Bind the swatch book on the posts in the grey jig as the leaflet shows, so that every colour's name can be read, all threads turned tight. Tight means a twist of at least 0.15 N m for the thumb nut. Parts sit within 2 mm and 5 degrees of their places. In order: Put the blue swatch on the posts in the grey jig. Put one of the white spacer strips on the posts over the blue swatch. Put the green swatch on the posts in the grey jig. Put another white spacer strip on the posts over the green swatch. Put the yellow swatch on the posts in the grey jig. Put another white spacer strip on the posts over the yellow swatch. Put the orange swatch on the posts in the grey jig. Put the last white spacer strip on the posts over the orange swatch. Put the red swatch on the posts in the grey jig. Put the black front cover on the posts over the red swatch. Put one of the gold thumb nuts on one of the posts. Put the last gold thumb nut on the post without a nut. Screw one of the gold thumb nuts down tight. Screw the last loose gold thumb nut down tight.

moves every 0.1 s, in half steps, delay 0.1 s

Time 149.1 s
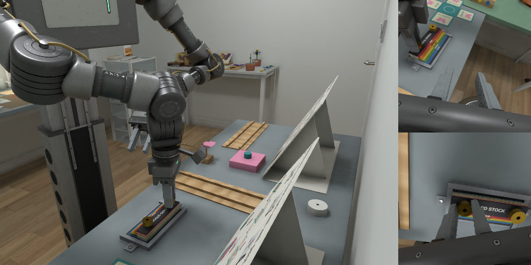C522 R479612410500600500477500403024e428521386 L453591445474557422405500531038e510549551

R500500500500612500500e500500500
R500500500500610500500e500500500
R500500502500608500500e500500500
R500500502500610500500
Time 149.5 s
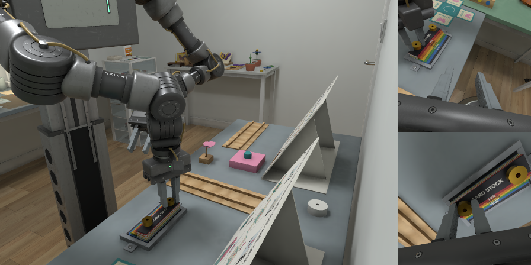C522 R479612410500600500413500450024e428521386 L453591444474558422405500531038e510550551

R500500502500610500500e500502502
R500500502500612500500e504496500
R502500502500612500500e502500502
R502500502500610500500e500502502
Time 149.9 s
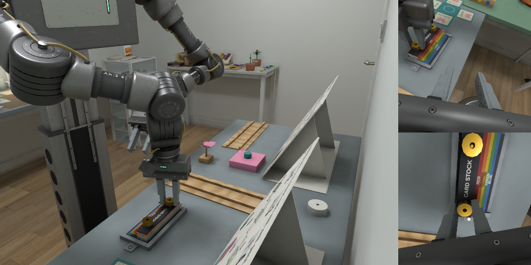C522 R478612410500600500408500539024e428522386 L453591444474558422405500531038e510550551

R502500502500610500500e502498502
R502500502500610500500e500502502
R502500502500610500500e500502500
R502500502500610498500e502498498
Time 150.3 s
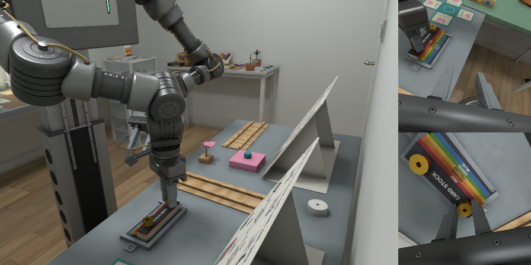C522 R478612410499600500456499590024e428522386 L453591444474558422405500531038e510550551

R504500501498610498500e500500500
R504500500500612500500e500502502
R502500500500612500500 L500500500
R502500500500610498500e490516503
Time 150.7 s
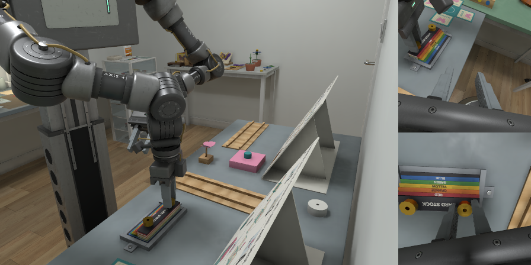C522 R479612410500600500535500594024e428522386 L453591445474558422405500531038e510550551

R500500502500602500500
R500500500500564500500
R498500500500524500510
R498500500500504500508
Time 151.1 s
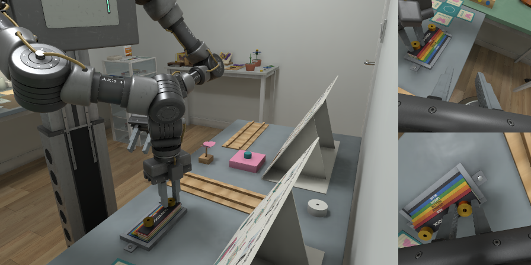C522 R479612410500600500581500558024e426525388 L453591444474558422405500531038e510550551

hold
hold
hold
hold
R500500500500492500500
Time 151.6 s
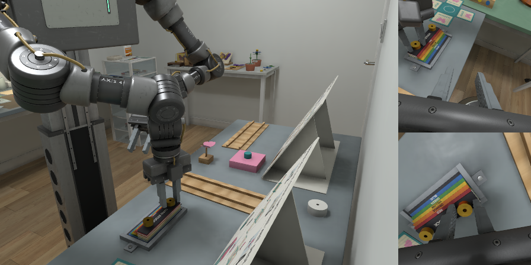C522 R479612410500600500581500558032e426525387 L453591444474557422405500531038e510550551

R500500500500456500500
R502500500500416500500
R500500500500396500500
R500498500500392500500
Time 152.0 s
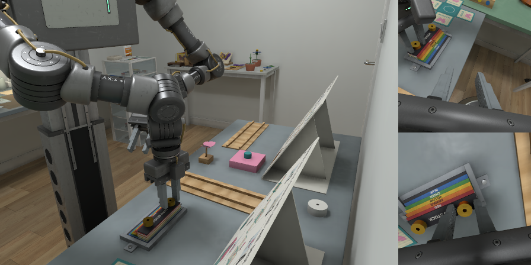C522 R479612410500600500559500581032e427524387 L453591444474557422405500531038e510550551

R498500500500392500500e515470492
R500500500500392500500
R500500500500392500500
R500498500500394500500
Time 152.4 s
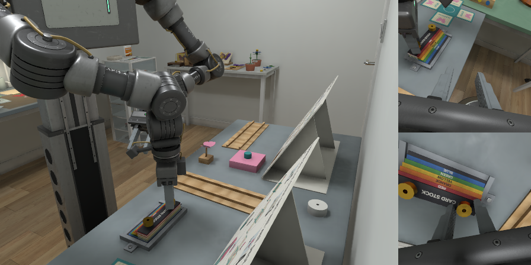C522 R479612410500600500473500596032e430517385 L453591444474557422405500531038e510550551

R500498500500394500500
R500500500500394500500e518468500
R500500500500392500500
R500498498500392500500
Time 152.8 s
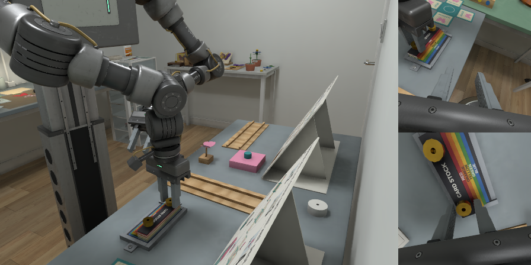C522 R479612410500600500418500558032e433512385 L453591444474558422405500531038e510550551

R500498500500390502500
R500500500500394500500
R500500500500394500500
R500500500500394500500e511484505
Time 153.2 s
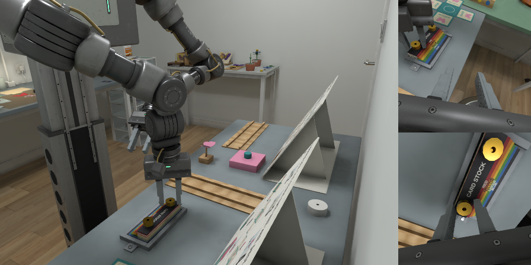C522 R479612410500600500404500472032e437504386 L453591445474557422405500531038e510550551

R500498502500392500500e502498502
R500500500500392500500e498504498
R500500498500392500500e498504498
R500500500500392500500e498502498
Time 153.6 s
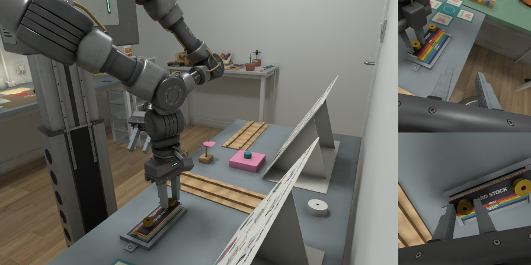C522 R479612410500600500445500417032e437504386 L453591445474557422405500531038e510550551

R500500500500392500500e500498500
R500500500500394500500e502498502
R500500500500394500500e500498500
R500500500500392500500e500500500
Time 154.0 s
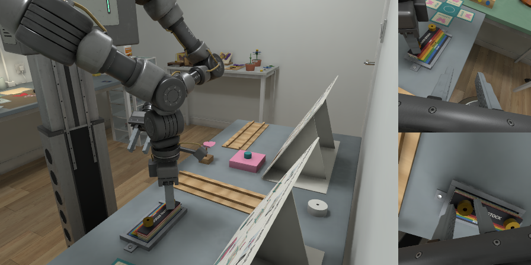C522 R479612410500600500521500402032e437504386 L453591444474557422405500531038e510550551

R498500500500392502500e502500502
R500500500500398502500e498502500
R500500500500436500500
hold
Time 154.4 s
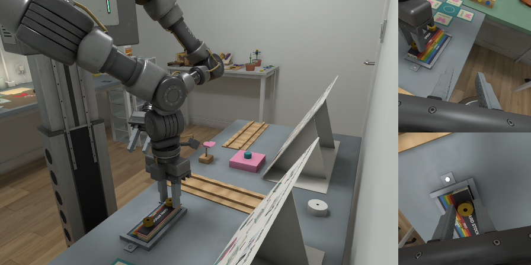C522 R479612410500600500584500446032e438504386 L453591444474558422405500531038e510550551

hold
hold
R500498500500500500485
hold
hold
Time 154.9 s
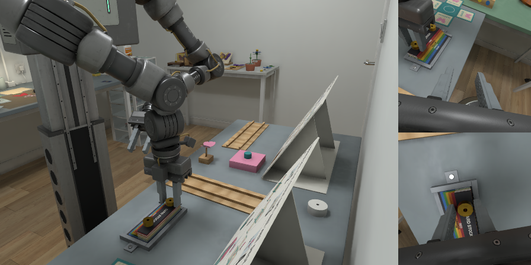C522 R479612410500600500589500454032e438504386 L453591444474557422405500531038e510550551

hold
hold
hold
R500500500500546500500
R500500500500592500500
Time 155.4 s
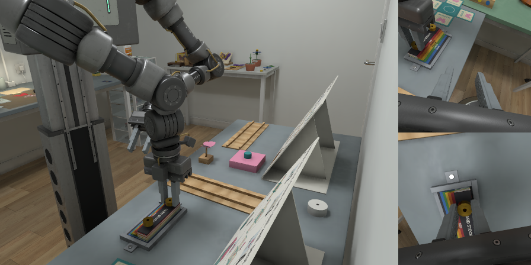C522 R479612410500600500587500451022e438504386 L453591445474557422405500531038e510550551

R500500500500610500500
R500502500500612500500
R498502500500612500500
R498502502500612500500
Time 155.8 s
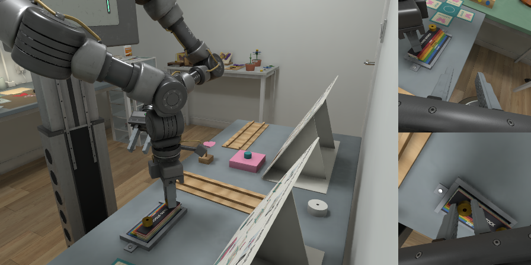C522 R479612410500600500524500403022e434510385 L453591444474558422405500531038e510550551

R500502502500610500500
R500502502500610500500
R500502502500610500500
R500502502500610500500
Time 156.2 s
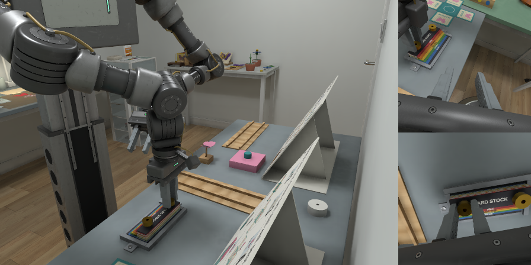C522 R479612410500600500446500416022e430516385 L453591444474558422405500531038e510550551

R500502502500612500500
R498502502500612500500e492516503
R498502502500614500500
R500502502500612500500e500504502
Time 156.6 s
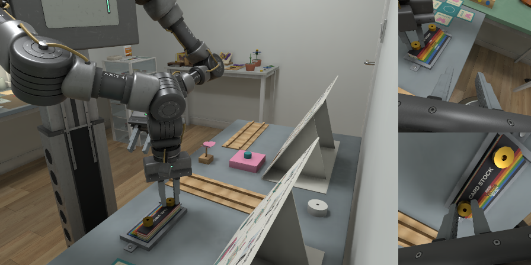C522 R479612410500600500402500483022e428521386 L453591444474558422405500531038e510550551

R500502502498612500500e504496501
R500502502498610500500e502500504
R500502502500612500500e500502502
R500502502500612500500e500498500
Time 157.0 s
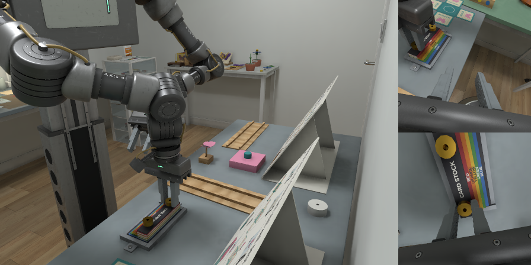C522 R479612410500600500421500561022e428522386 L453591444474557422405500531038e510550551

R502502502500614500500e500502502
R502502502500612500500e498500500
R502502502500612500500e500500500
R502502500500612500500e498502500
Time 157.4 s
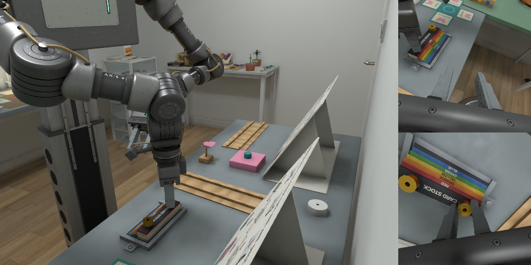C522 R479612410500600500502500600022e428522386 L453591445474557422405500531038e510550551

R502502500500612500500e498502500
R502502500498604498500
R500502500498566498500
R500502500500524500510
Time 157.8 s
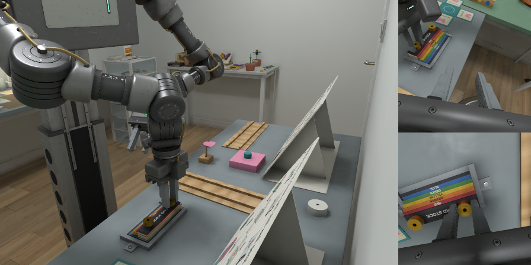C522 R479612410500600500563500578022e427523387 L453591445474557422405500531038e510550551

hold
hold
hold
R500500500500492500500
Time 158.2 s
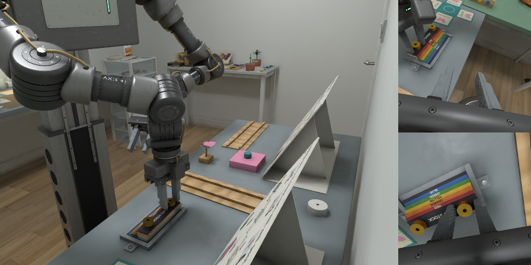C522 R479612410500600500566500575032e427524387 L453591445474557422405500531038e510550551

R500498500500456500500e507484495
R500498500500416500500
R500498500500398500500
R500500500500394500500
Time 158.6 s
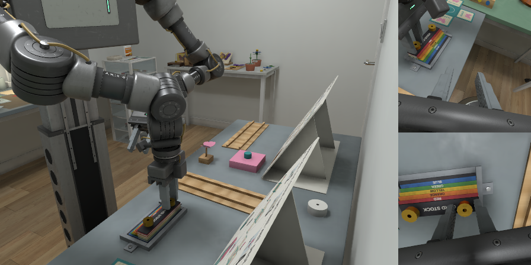C522 R479612410500600500531500595032e428521386 L453591444474557422405500531038e510550551

R500500500500394500500e515470494
R500500500502394500500
R500500500500394500500
R500500500500394500500
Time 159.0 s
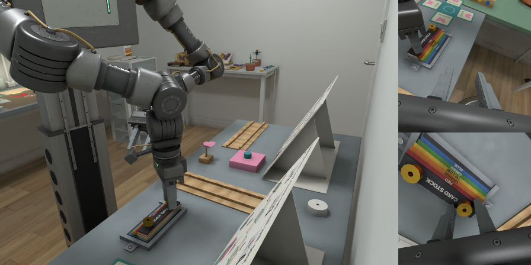C522 R479612410500600500455500589032e431516385 L453591444474557422405500531038e510550551

R500498500500394500500
R498498500500392500500e518468502
R500500500500394500500
R500500500500394500500
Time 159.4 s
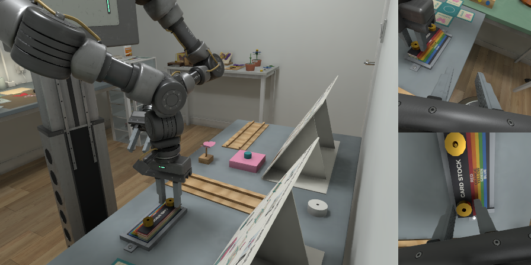C522 R479612410500600500405500530032e434510385 L453591444474557422405500531038e510550551

R500500500500394500500
R500498500500394500500e515478506
R500498500500394500500e506492503
R498500500500392500500e500502500
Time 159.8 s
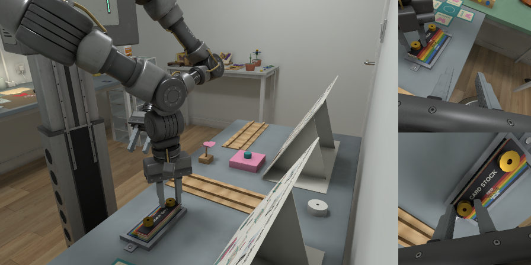C522 R479612410500600500411500454032e437504386 L453591444474557422405500531038e510550551

R498500498500394500500e502500500
R500500500500394500500e502500502
R500500500500394500500e500502500
R500500500500394500500e498506498
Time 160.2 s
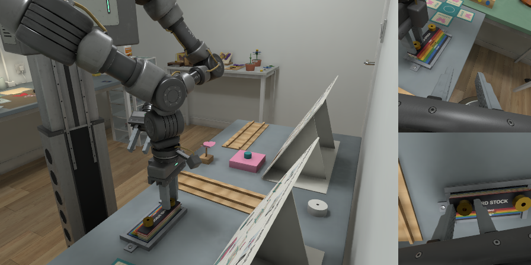C522 R479612410500600500470500405032e438504386 L453591444474557422405500531038e510550551

R500500500500394500500e498504498
R500500500500394500500e500500500
R500500500500394500500e502498502
R500500500500394500500e500500500
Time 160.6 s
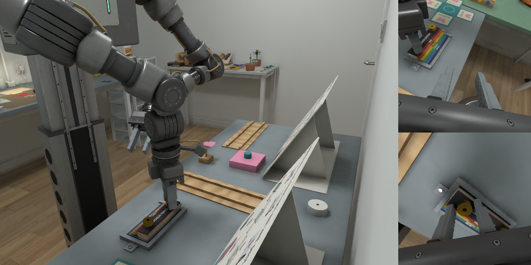C522 R479612410500600500546500411032e437504386 L453591444474558422405500531038e510550551

R500500500500392500500e500500500
R498500500500394500500e500500500
R500498500500392500500e504496501
R500500500500400500500
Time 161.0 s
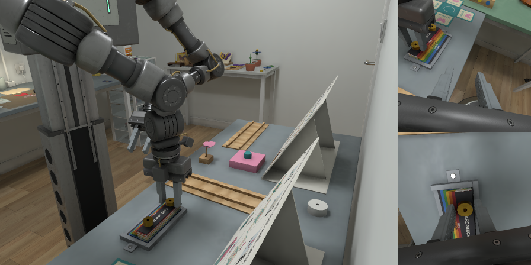C522 R479612410500600500598500479032e438504386 L453591444474557422405500531038e510550551

R500500500500436500500
hold
hold
R500500500500500500500
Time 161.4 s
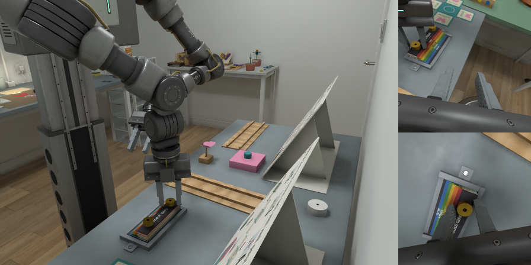C522 R479612410500600500600500508032e439502387 L453591445474557422405500531038e510550551

R500500500500500500485
hold
hold
hold
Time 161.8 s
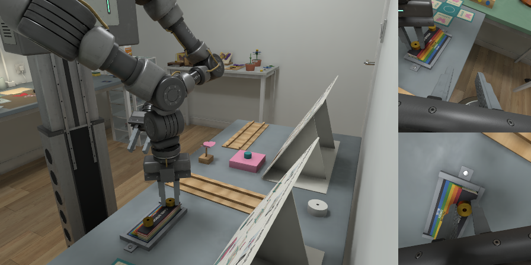C522 R479612410500600500600500508023e439502387 L453591444474557422405500531038e510550551

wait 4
R500500500500544500500
R500500500500586500500
R498500500500604500500
R498500500500606500500
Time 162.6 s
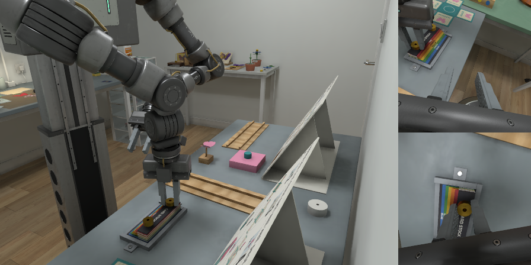C522 R479612410500600500597500477023e437504386 L453591444474557422405500531038e510550551

R500500500500606500500
R500500500500606500500
R500500502500606500500
R500500502500606500500
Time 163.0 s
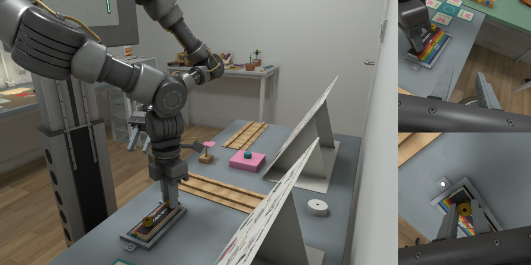C522 R479612410500600500553500415023e434511385 L453591444474557422405500531038e510550551

R500500502500606498500
R500500500500606498500
R500500500500604500500
R500500500500604500500
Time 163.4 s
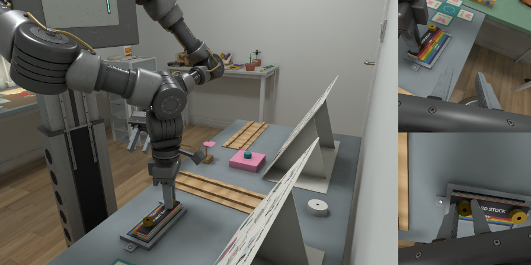C522 R479612410500600500477500403023e430517385 L453591444474558422405500531038e510550551

R500500502500604500500
R500500502500606500500
R498500502500604500500e494508503
R498500500500604500500e500498500
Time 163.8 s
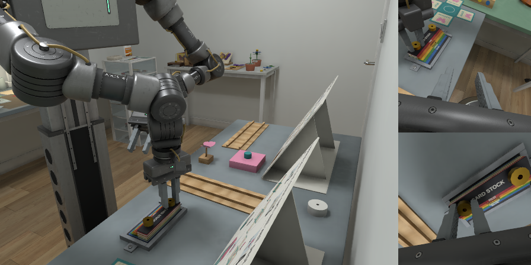C522 R479612410500600500415500447023e427523387 L453591444474558422405500531038e510550551

R500500500500606500500e502496500
R500500500498608500500e500502502
R500500500498606500500e502502502
R500500502500606500500e500502502
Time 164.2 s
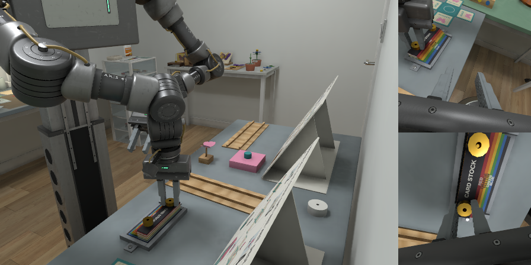C522 R479612410500600500402500521023e427522387 L453591445474557422405500531038e510550551

R500500502500604500500e500502502
R500500500500604500500e502498500
R500500500500606500500e500500500
R500500500500606500500e500502500
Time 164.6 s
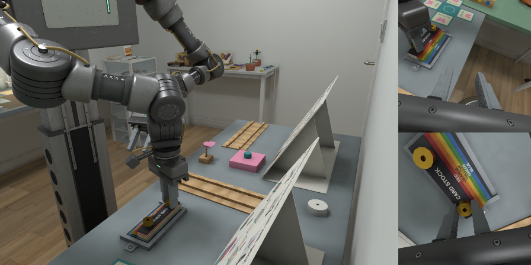C522 R479612410500600500445500584022e427523387 L453591444474558422405500531038e510550551

R500500500500606500500e500500500
R500500500500606500500e498504502
R500502500500606500500e500502502
R500502502500598500500
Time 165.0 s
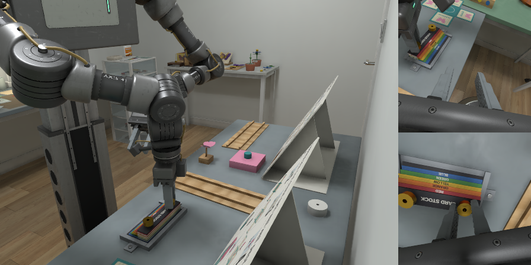C522 R479612410500600500521500598022e427523387 L453591444474557422405500531038e510550551

R500500502500562500500
R500500500500524500510
hold
hold
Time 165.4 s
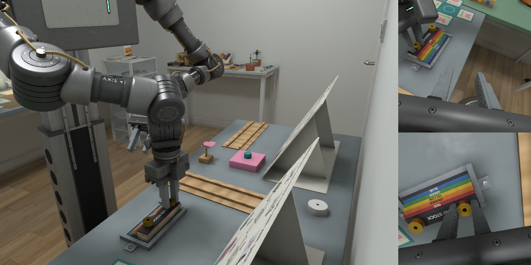C522 R479612410500600500564500577026e426524387 L453591444474558422405500531038e510550551

hold
R498500500500492500500
R498500500500456500500e507484495
R500500500500416500500
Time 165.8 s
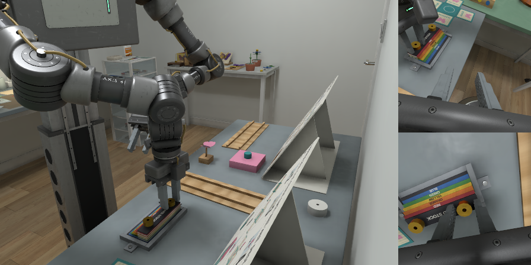C522 R479613410500600500562500578032e426524387 L453591445474557422405500531038e510550551

R502500500500398500500
R500500502500394500500
R500498500500394500500
R500498500500392500500e515470494
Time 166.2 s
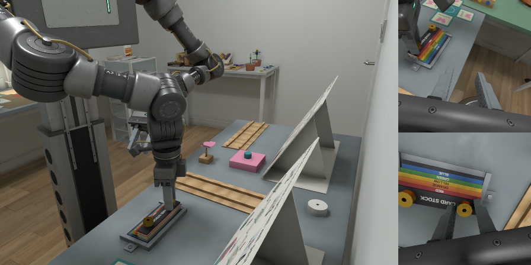C522 R479613410500600500498500600032e429519386 L453591445474557422405500531038e510550551

R500500500500394500500
R500500500500394500500
R500500500500394500500
R498498500500392500500e518464500
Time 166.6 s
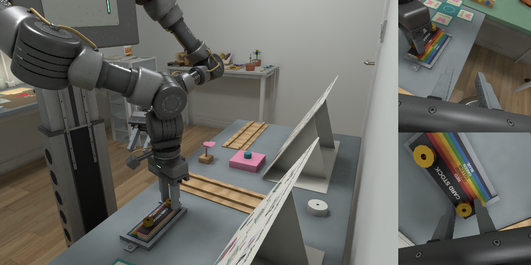C522 R479613410500600500428500569032e432514385 L453591444474558422405500531038e510550551

R500498500500394500500
R500500498500394502500
R500500500500394502500
R500498500500394500500e510482503
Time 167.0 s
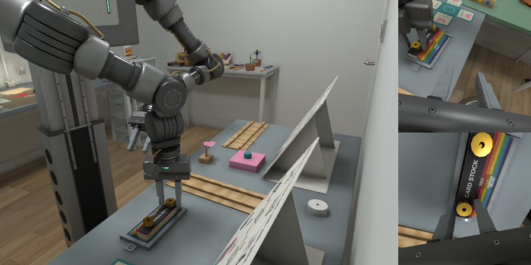C522 R479613410500600500400500497032e436507386 L453591444474557422405500531038e510550551

R500498500500392500500e502494500
R498500498500396500500e498502498
R498500500502396500500e500498498
R500502500502394500500e500502500
